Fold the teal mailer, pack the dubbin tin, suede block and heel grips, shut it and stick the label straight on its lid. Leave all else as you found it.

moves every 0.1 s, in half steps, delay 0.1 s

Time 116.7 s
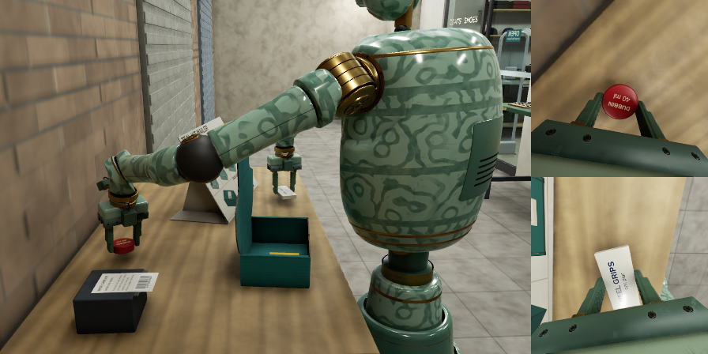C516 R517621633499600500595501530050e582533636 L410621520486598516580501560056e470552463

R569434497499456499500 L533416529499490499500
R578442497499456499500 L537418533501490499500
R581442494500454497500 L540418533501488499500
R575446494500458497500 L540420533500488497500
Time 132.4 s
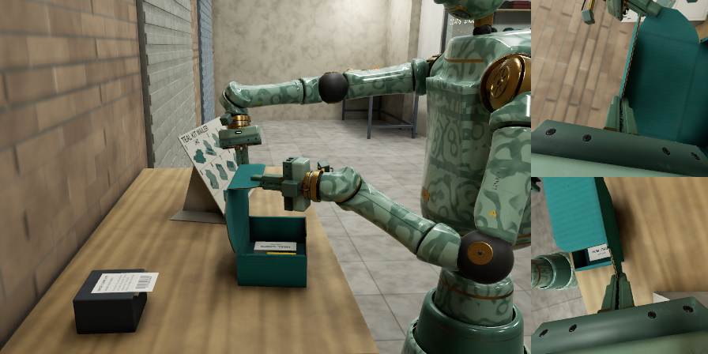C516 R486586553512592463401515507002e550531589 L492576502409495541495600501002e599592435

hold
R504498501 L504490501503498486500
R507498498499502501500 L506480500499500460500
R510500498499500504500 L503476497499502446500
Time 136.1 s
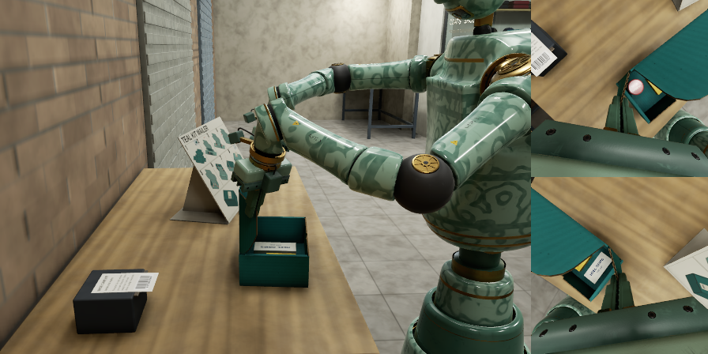C516 R498586549472593475433499574002e559525619 L493586478476593526576501565002e561552419

R512498476501572499500e476466452 L517502522500428497500
R508500474500572497500 L513502524500430497500
R509502476500568503500 L515504522500434503500e485506530
R515504479499558513500 L517510519502442513500
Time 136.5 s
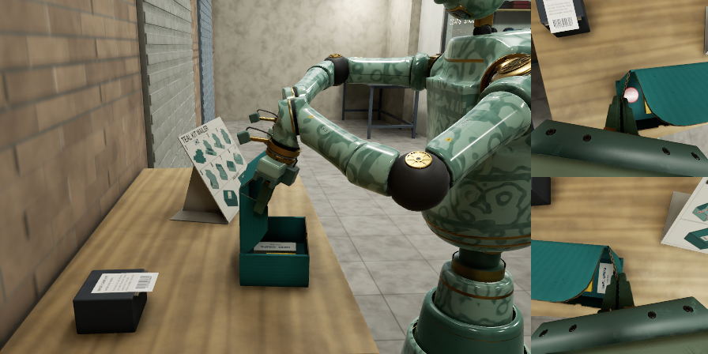C516 R500586544463593493481500598002e554519610 L497586483466593511532501595002e559551421

R527514487499536530500 L527520509505464530500
R538524495504516545500 L540530499504486545500
R547536498505506555500 L545540494502494555500
R545542499504502559500e497576483 L544546492504496559500
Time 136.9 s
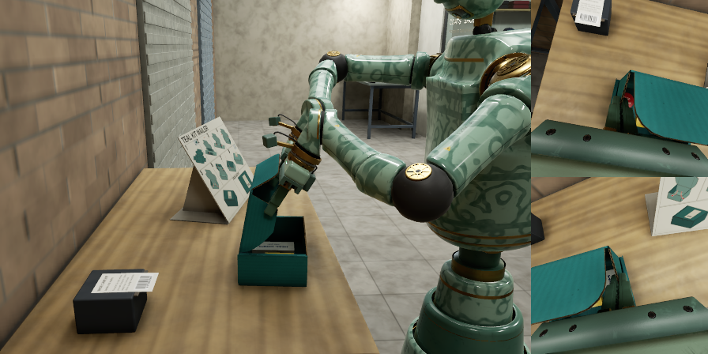C516 R506589540443582505510500600002e552517603 L503589486444583502504500600002e564558420

R538548498505500561500e511630488 L538552492504498559500
R532552498504502562500e531662491 L532554492504498559500
R528550499502502558500e547656492 L528552494504498557500
R523546500502502552500e554630491 L523548497504498551500
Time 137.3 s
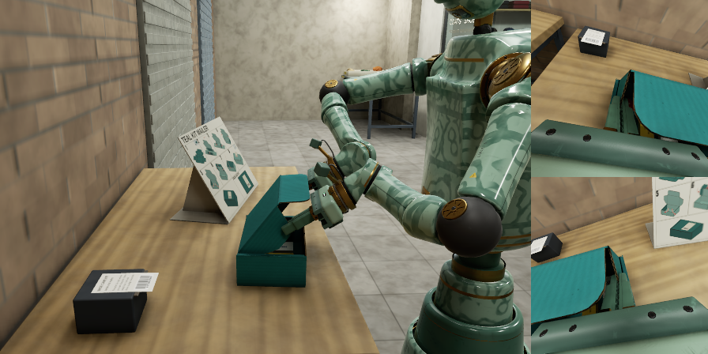C516 R514599539412548507509502600002e554542600 L511600485412548504504498600002e580569414

R514536503502502538500e544590489 L516536498502498535500
R509522503502502524516e530552492 L510524498502500521516
R506510503502502513500 L504514499500500508500
R501504501 L501504499500500503500
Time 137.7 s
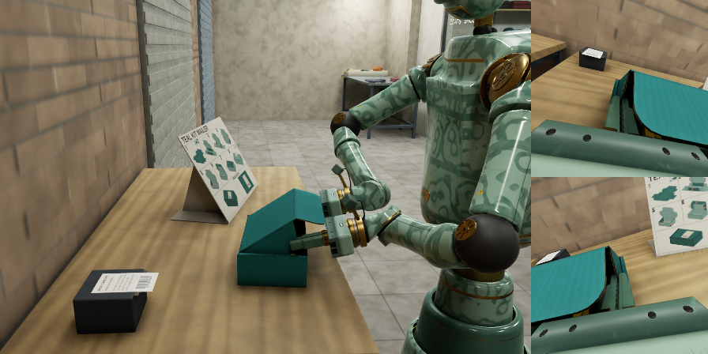C516 R517607539402520508508503600002e563562598 L514607485402521505504497600016e587576415

hold
R507498501 L506500500499502499500
R541486506501496496500e523520531 L532492498493512493500
R570472514507490490500e539526560 L558486492486526489500
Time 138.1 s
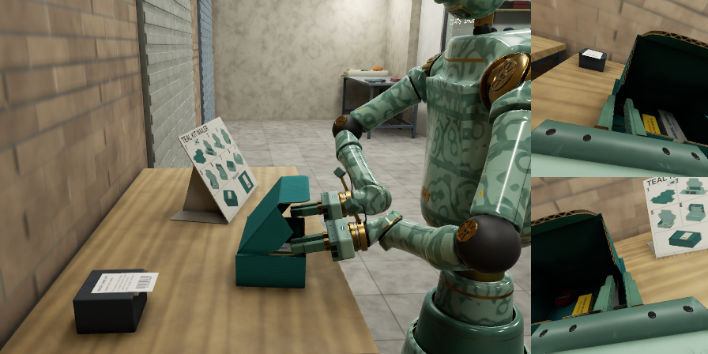C516 R519607539402519508509502600018e566565601 L515608484402520507506498600018e588574413

R553454537518476478500e517472594 L552482481478542482500
R519442558526460467506e484386618 L531482468473554476509
R498438568530452460500e477322616 L512484462470560474500
R494438567532454458516e503312606 L503484459470560474515
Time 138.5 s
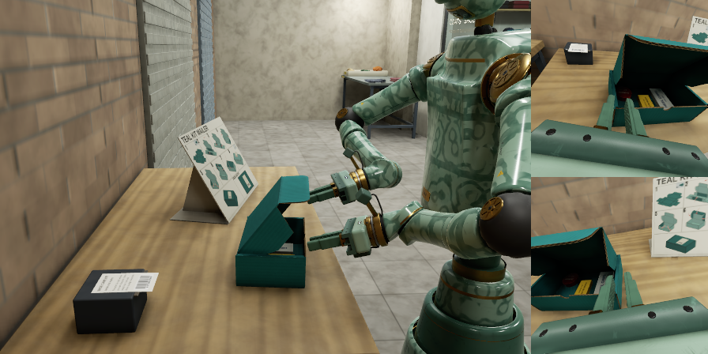C516 R528598547406534494490491599024e567555617 L524605480411535529534510594027e588559399

R491440541528460463500e524350579 L496484463474554478500
R483442512523464467500e522378546 L490486470477548481500
R477446495521466470517e510384513 L484490476478542482516
R474450483519470471500 L479492490483538483500e463440506
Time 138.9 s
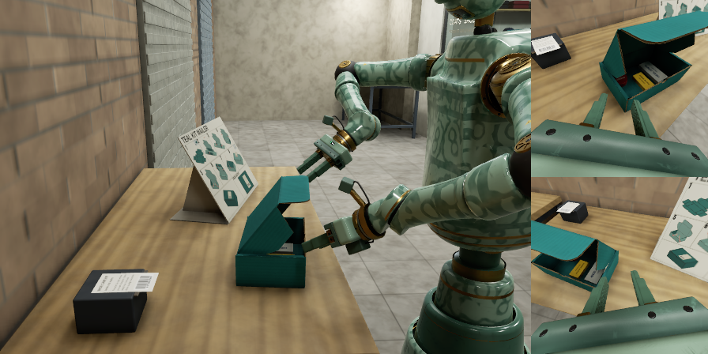C516 R526585556424561477456478587040e569521634 L524602473435557551570518569042e590536390

R474454478519472474500e492400470 L475494503483538483500e440438522
R474456475518472476517e492422465 L473496510483538483516e412408543
R478466476515476479500e492442465 L476496505484530488500e415406554
R484478479510484484500e491458466 L477496498486520495500e441430546
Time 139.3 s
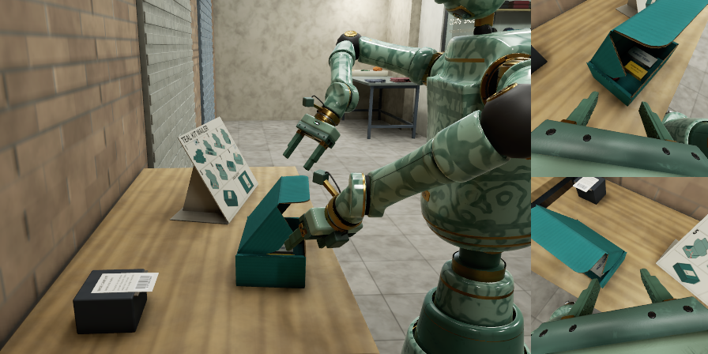C516 R520575551444578472433478571074e568500629 L520602473460571558589515544074e577521394

R490486479508486489500e490466468 L482498499489514495500e465470528
R491488480508486489500 L486498503490516493500e482500516
R490490482508488489500e490482470 L489502506491518492500e489514509
R487488482508488489500e490492476 L490500507493516493500e489516509
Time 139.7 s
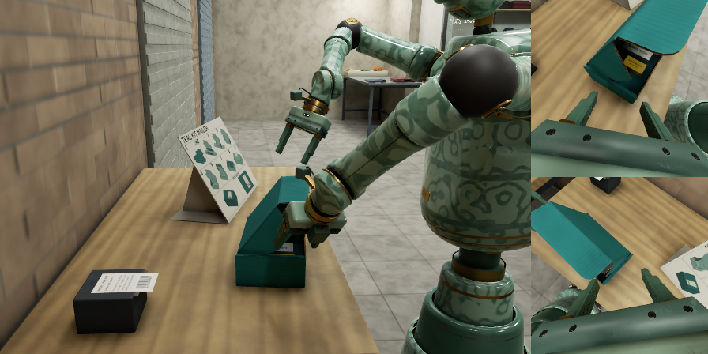C516 R517572546456585472423481561074e566492621 L515601473471577556594514530074e568513401

R488490483508488489500e487502479 L490500507493516493500e487518507
R484490471512480484516e478506462 L482498507487524490515e476520522
R475502442522466471500e453520416 L472504512477542481500e451530548
R469508423528458463519 L469504515477544481500e443532559
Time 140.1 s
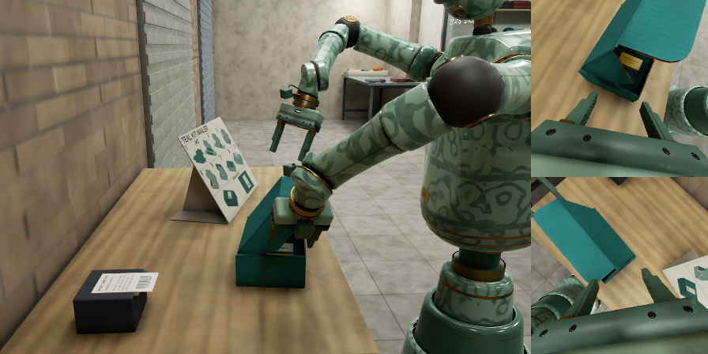C516 R514570542468591474415484551088e562492615 L512602475484583554599509514076e565517404

R470512421528458463500 L483502509490524490500
R475508426523460467500
R482502435518470476500
R483504445512482484500e491558388
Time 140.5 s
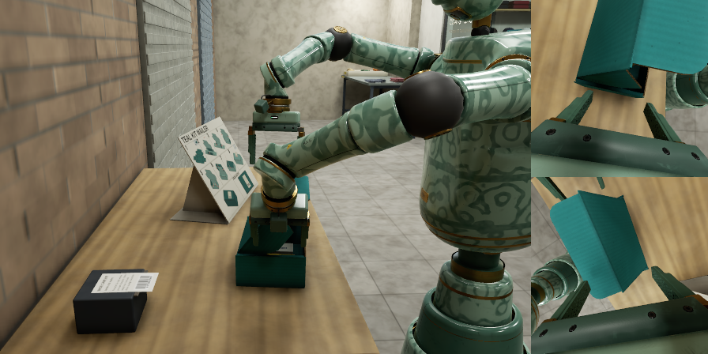C516 R506572525501599489402503519107e551501586 L508602477502588547600501493089e558521411

R478508451511486488500e505566388
R481508462508488491500e516554396
R493504482e510526446
hold
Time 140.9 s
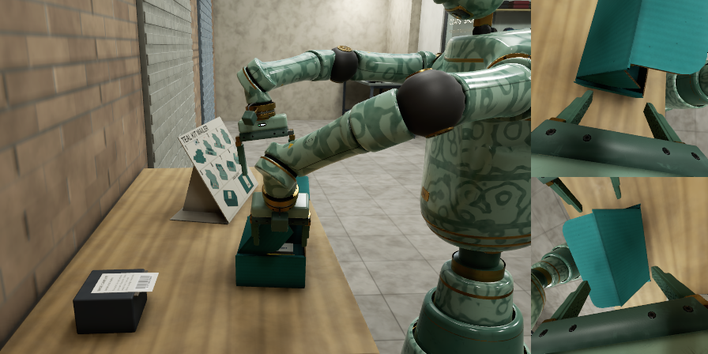C516 R503573514514599497401514507107e552514561 L508602477502589546600501494089e558521411

hold
hold
L500500500
L500500500
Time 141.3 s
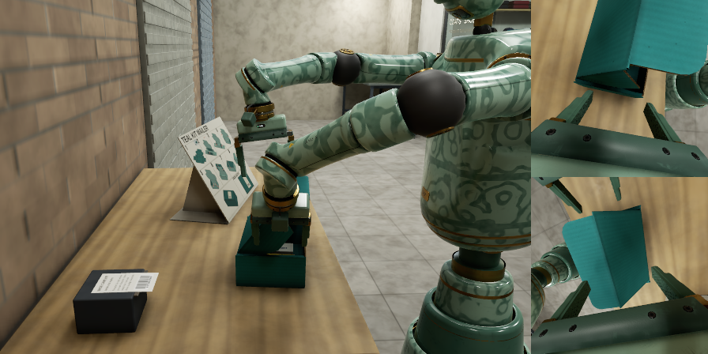C516 R503574514513599498401514507107e552515560 L508602477502589546600501494089e558521411

L496518510499500499500
R501502501 L490540521
R507524496501500499500 L491548524
R518552490501500496500e499540496 L496542521
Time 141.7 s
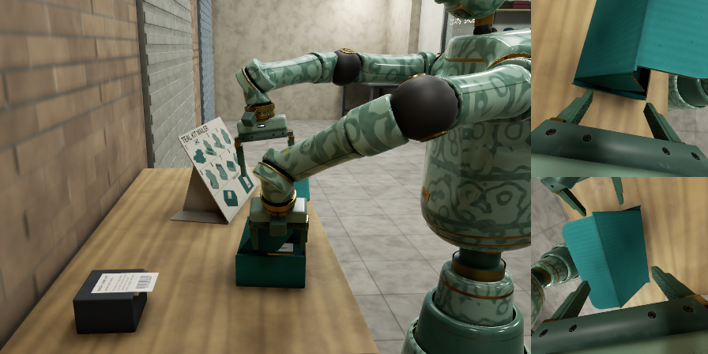C516 R503574514513599498401513507107e552515560 L507607479503589546600500494089e556524415

R531568488501500493500e500552508 L499530513
R535568495500502492500 L500520506
R525558500498500493500 L501512501
R507548501500500494481
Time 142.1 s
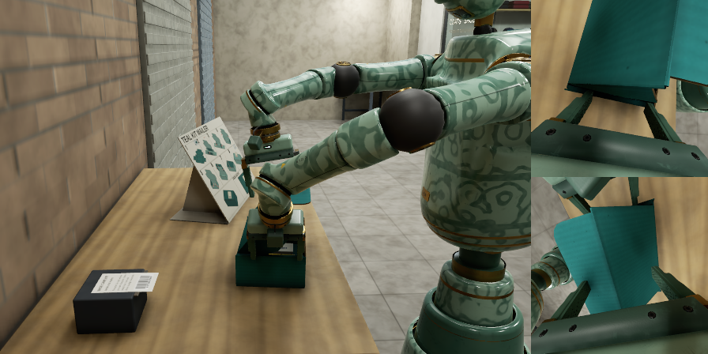C516 R508587512518598499402518507107e552524561 L506613482503589546600500494090e554528418

R501544501500500500500
R506540500500500506474
R500532500502500513500
R493524502502500518490
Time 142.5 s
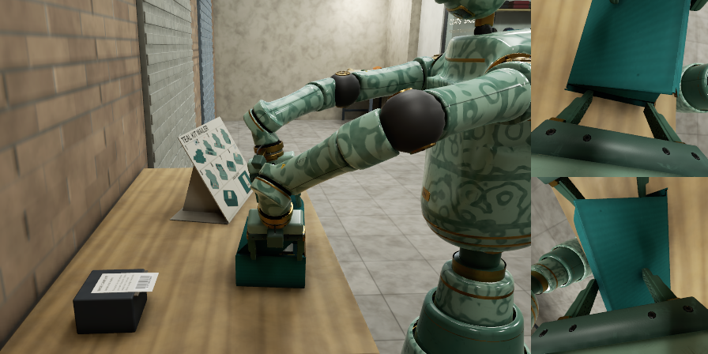C516 R510596512518598498402519507075e552530561 L506613482503588547600500494090e554528418

R490520502500500523500
R493520502502500524500
R494518503503500523500
R499518501502500521500
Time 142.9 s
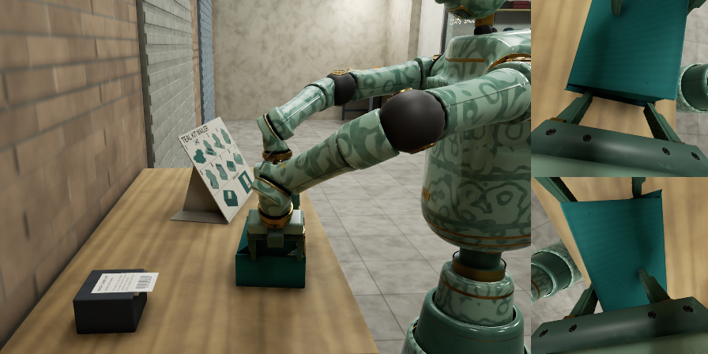C516 R509601512503600499400503507066e550529567 L506613482503588547600500494089e554528418

R501518501502500521500
R504520501502500521500
R504520501502500516500e499492507
R507522501502500507504
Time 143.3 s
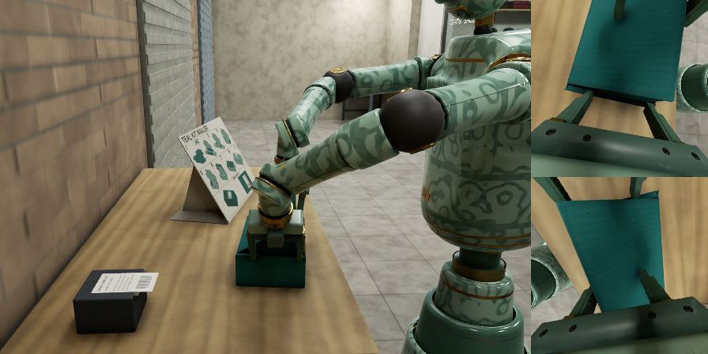C516 R510604511487599501401487507066e550528572 L506613482503588547600500494089e554528418

R507520501500500494500
R510518501498500482530 L501510499
R518518501498500476500 L501486490
R530514498500500477500 L497456477
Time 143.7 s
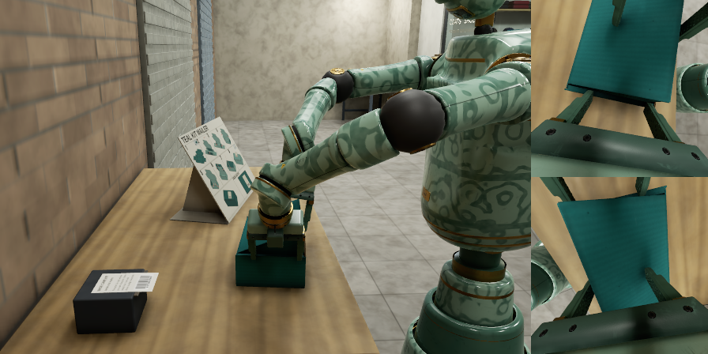C516 R512608512488599501401488508100e550529572 L506613482503588547600500494089e554528418

R528516499500500483500 L471442469497500506500
R520520500 L443456464494498509500e493478507
R508520500 L427470466488492519500e490474513
R503516500 L426472467478488532480e496462507
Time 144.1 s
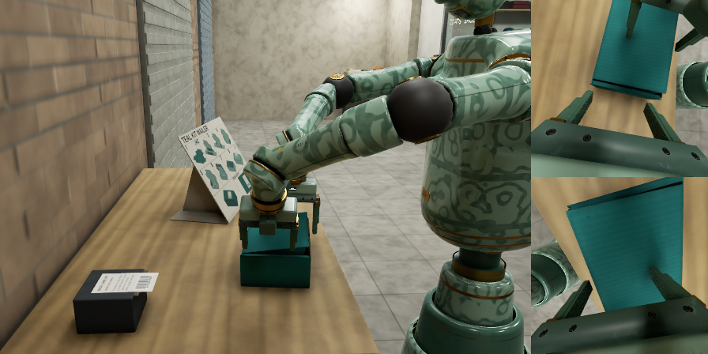C516 R517611511499600500400499508100e550532571 L500603476499590544600503494089e555523416

R503510500501500499503 L430470466474484539500
R504504501500500500503 L433470466474484541463e501466501
R501476501496500499500 L432472467474486541500e497488503
R499442504493500499465 L430472469474484541482e497492506
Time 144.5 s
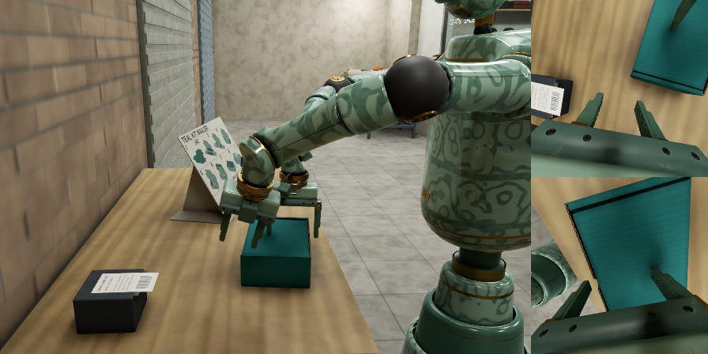C516 R517613511498600500400498508103e551533571 L484597468472592527596529502048e554516417

R488426519489500500500 L430470472472484543500e493504510
R479430536482500502460 L432468470472484543500e490514513
R473444549479500502460 L429470467479486536500e489510517
R464450554480500503460 L427470469485492527500
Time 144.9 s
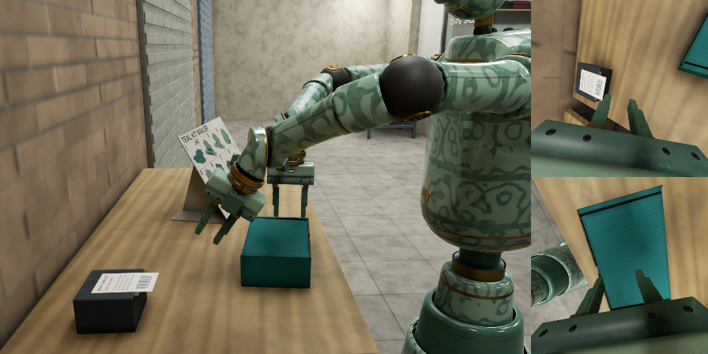C516 R514599515498600491400498508045e549525582 L469591461443582504582557504030e552516419

R461454557483498503472 L452480478490496516500
R466456556484500502500 L483490492
R479470539
R492490514497500500500
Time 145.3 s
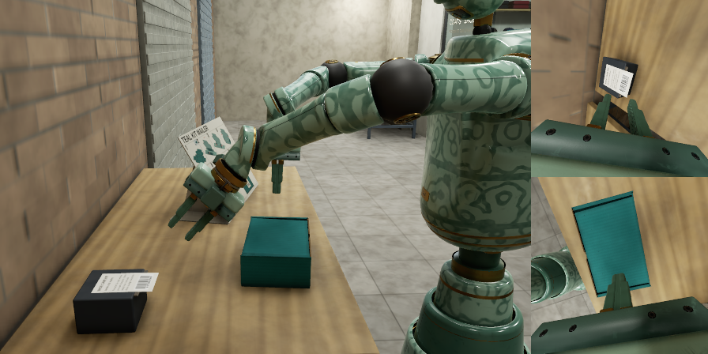C516 R506588529495597476400497508000e551522600 L458587457433574496574567502030e551517423

R499498501
hold
L500500500
L501510499499498513500
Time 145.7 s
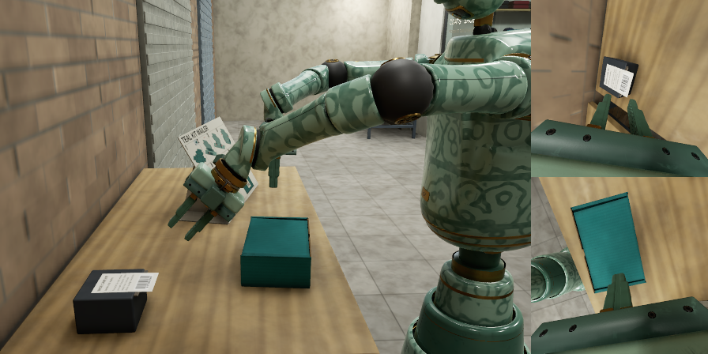C516 R505587529495597476400497507000e551522600 L458587457433574496574567503030e551517423

L501522499499498530500
L501530499498500540500
L500528500498502540500
L500526500498502540500
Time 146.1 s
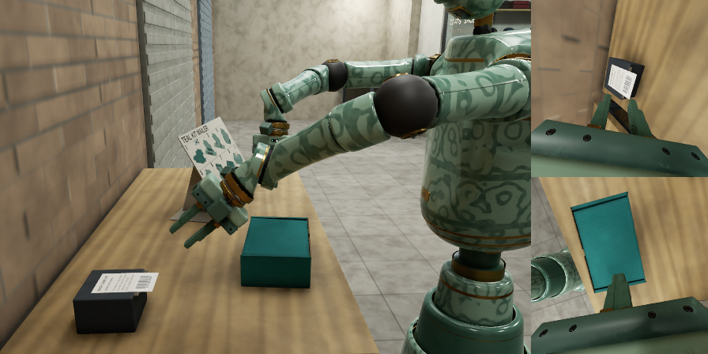C516 R505587530495597476400497507000e551522600 L458591456421561495561580502030e552525420

L499526499498500542500
L500528497498500542500
L501528499498500540500
L501526499498500540500e509566525
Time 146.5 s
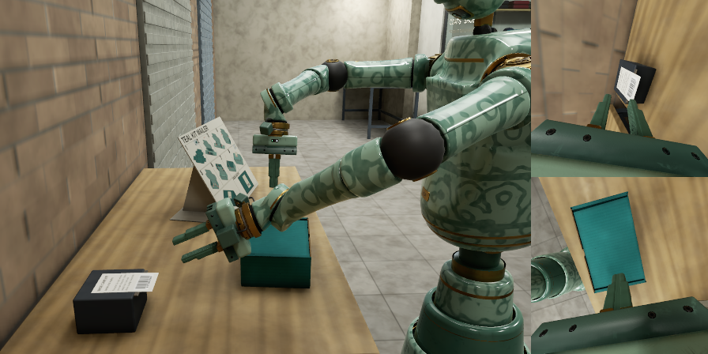C516 R505587530495597476400497508000e551522600 L458597456406534494534594501030e556541419

L500526500498500540500e508564535
R500500500 L492536500498502528500e501556545
L477548500
L460544498500500503500
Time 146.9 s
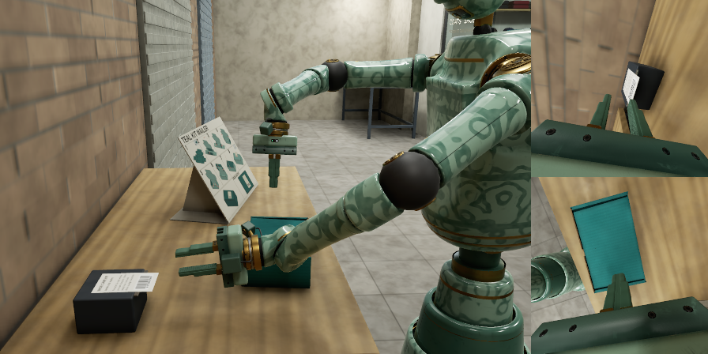C516 R505587530495597476400497508000e551522600 L456604455401509494509600499030e557554426

L449532498
L452518498
L459506497500498500470
L474500498
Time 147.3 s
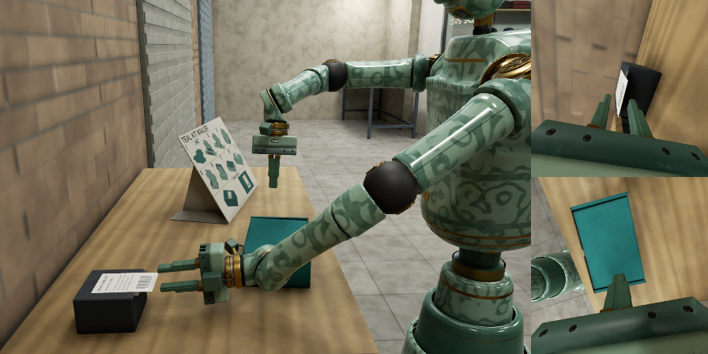C516 R505587530495597476400497508000e551523600 L446612455400507495507600499030e555561443

hold
hold
hold
hold
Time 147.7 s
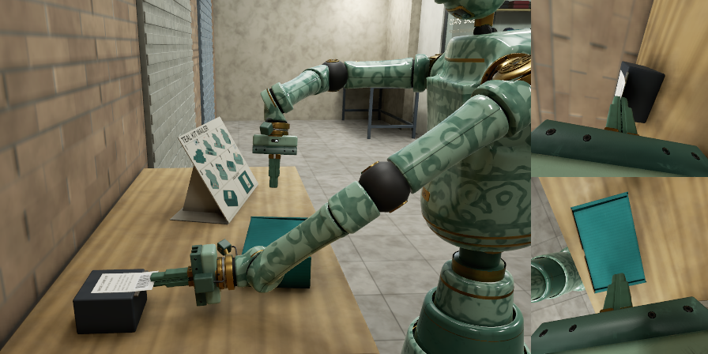C516 R505587529495597476400497507000e551523600 L444612455400507494507600500000e554563450

hold
L506496500499500499500
L518492501
L541480503
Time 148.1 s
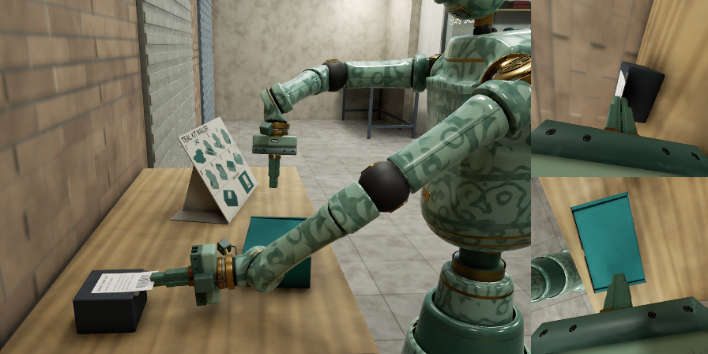C516 R505587530495597476400497508000e551523600 L444612455400508494508600499000e554562448

L558466506
L568458510e520468411
L578458520e523472425
L590460531e529482436
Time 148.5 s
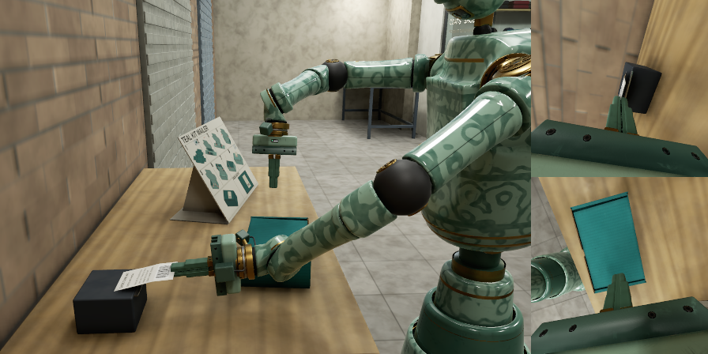C516 R505587529495597476400497508000e551523600 L455606456401508494508600499000e557556429

L593462536e530492449
L591462538e529498458
L590462537501502501500e528500466
L591462538501504501500e526502470
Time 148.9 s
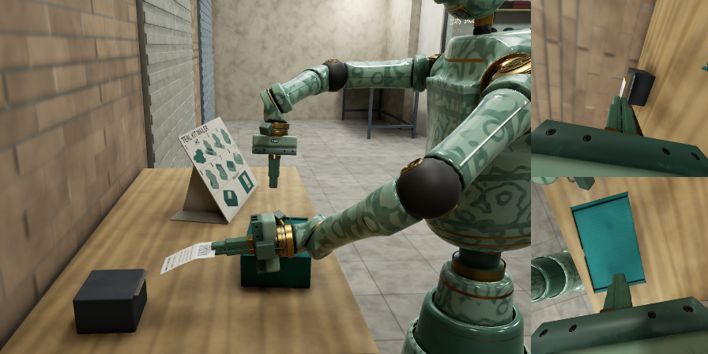C516 R505587529495597476400497507000e551523600 L475598464401509494509600499000e563554417

L593462539499504501500e526504475
L591462538499504501500e524508481
L591462538500504503500e522512485
L591466541500504500500e520520494
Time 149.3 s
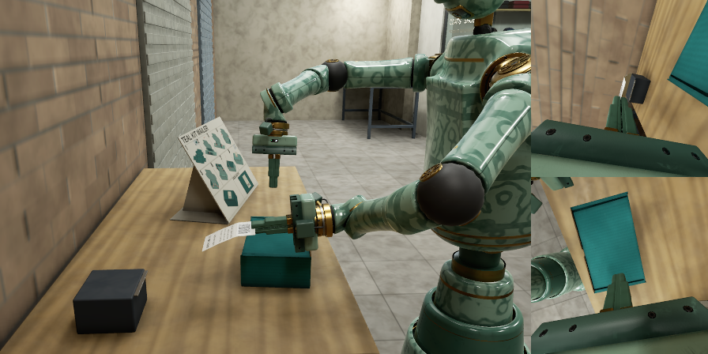C516 R505587529495597476400497508000e551522600 L495590472400508497508600499000e569554411

L586472547500504500500e514528505
L576484559499506501500e506540525
L554506577e494554552
L534526591501504501500e487560574
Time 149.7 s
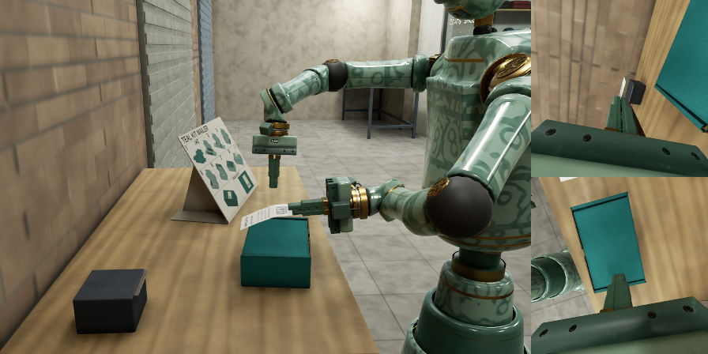C516 R505587529495597476400497508000e551523600 L514584482400509501509600498000e572560412

L526538597501506501500e489560584
L522538596e493552585
L520538594500504500500e497546586
L520534583500506500500e500534575
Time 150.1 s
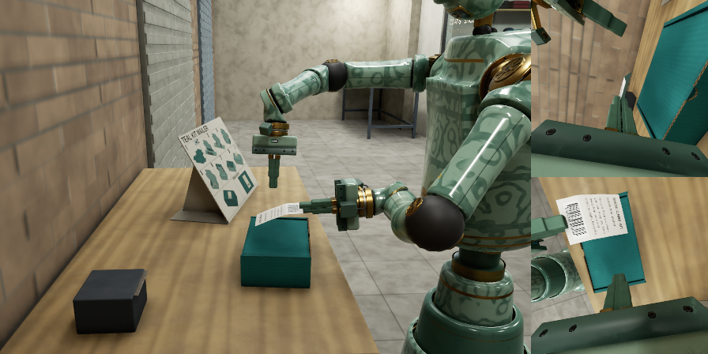C516 R505587530495597476400497508000e551523600 L520591503400508504508600499000e570573430

L512520548
hold
hold
hold
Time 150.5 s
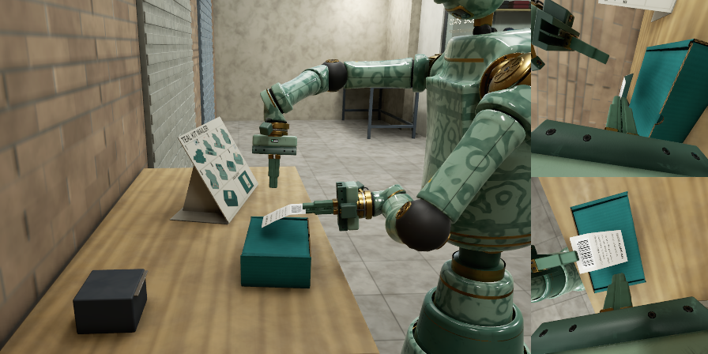C516 R505587530495597476400497508000e551523600 L523596514400508506507600498000e570578440

R502520460506500500500 L480526500
R503542419511500500500 L462552502
R502552400514500500500 L473554499
R504548407514500500500e501522378 L496544499
